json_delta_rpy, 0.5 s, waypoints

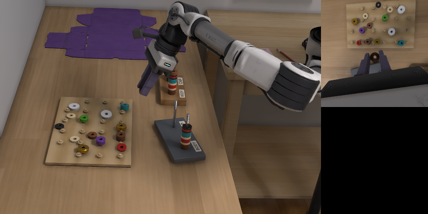R 727 98 151, 39 15 -91, 36 -93 1, 25. Base. Camera 570 1344 866, 7 -85 -52, -99 -12 6

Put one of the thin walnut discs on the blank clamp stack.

{"arm": {"position": {"x": -105.6, "y": 75.2, "z": 1.2}, "rotation": {"roll": 0.0, "pitch": -0.1, "yaw": 4.0}, "grip": 0.17}}
